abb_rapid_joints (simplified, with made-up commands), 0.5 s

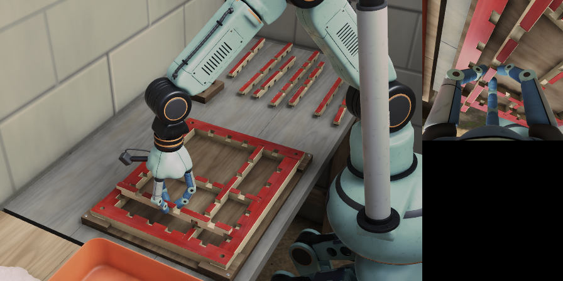R joints -52 23 101 -8 47 146, 288 400 69, -1 6 -100, 1 -100 -6, 18, tips 0 -19 146, 14 8 145, -14 8 145. Torso joints 166. Base. Camera -245 1161 889, 40 -71 -58, -87 -49 0
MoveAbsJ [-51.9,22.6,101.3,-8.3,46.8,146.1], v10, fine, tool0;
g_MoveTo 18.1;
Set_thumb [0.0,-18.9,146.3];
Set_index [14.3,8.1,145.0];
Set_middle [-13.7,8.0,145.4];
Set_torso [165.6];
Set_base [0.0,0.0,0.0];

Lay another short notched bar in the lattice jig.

MoveAbsJ [-51.6,23.6,100.7,-8.3,47.4,144.8], v10, fine, tool0;
g_MoveTo 3.1;
Set_thumb [0.0,-11.9,143.3];
Set_index [12.1,2.4,143.0];
Set_middle [-13.4,4.8,144.8];
Set_base [0.2,0.3,0.0];
